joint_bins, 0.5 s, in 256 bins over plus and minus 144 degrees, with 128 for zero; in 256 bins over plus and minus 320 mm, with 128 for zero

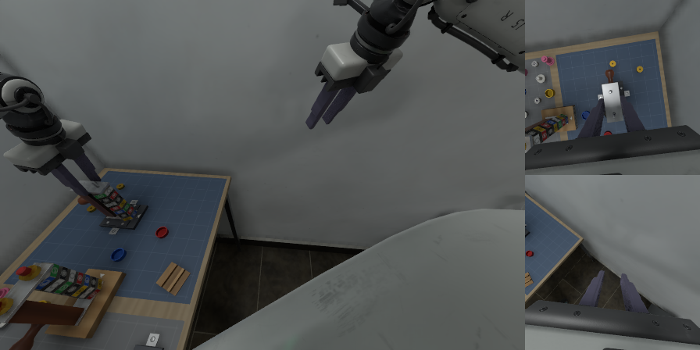R joints 116 73 -86 122 -85 96 49, 428 -320 1135, 37 0 -93, 0 -100 0, 39. L joints 100 27 -108 59 -87 84 91, 626 277 979, 10 18 -98, 86 -50 0, 37. Torso joints 392. Base. Head -25 48. Camera 141 -33 1359, 61 -28 -74, -42 -91 0

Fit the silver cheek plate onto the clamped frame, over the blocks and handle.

128 128 128 128 128 128 128 77 128 128 128 128 128 128 128 97 128 128 128 128 128 128
